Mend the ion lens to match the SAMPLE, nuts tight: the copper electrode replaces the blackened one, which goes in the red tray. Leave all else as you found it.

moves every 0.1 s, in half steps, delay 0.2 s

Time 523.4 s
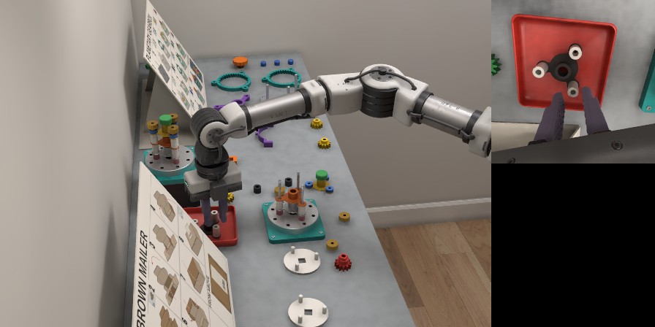C533 R477724537499600500593501538023e564659562

R500516500
hold
hold
R500500500500500500477
hold
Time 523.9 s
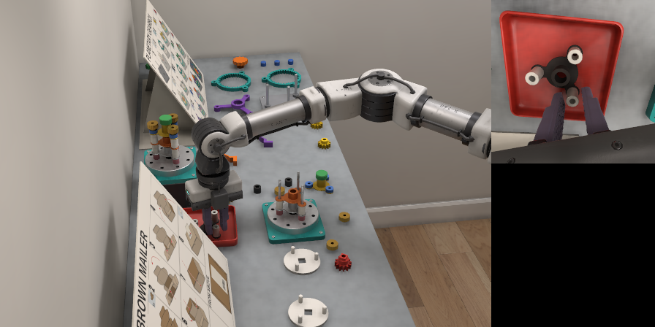C533 R477728537499600500593501538023e564661562

hold
hold
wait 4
R500486500
R500468500
R500446500
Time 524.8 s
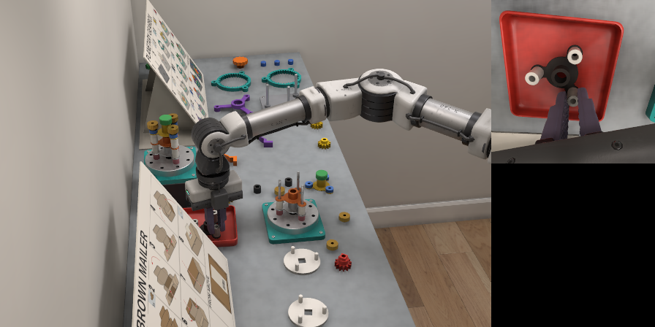C533 R477728537499600500593501538013e564661562

R500428498
R500406498
R504394500
R520394501
R540408505
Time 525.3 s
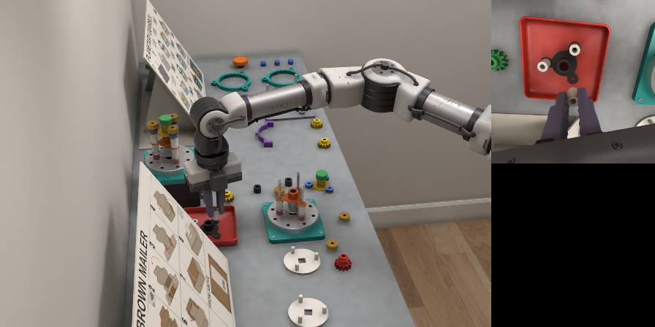C533 R477711537499600500593501538013e565651561

R570436510
R594462511
R610484512
R614494512e590488565
R617502514
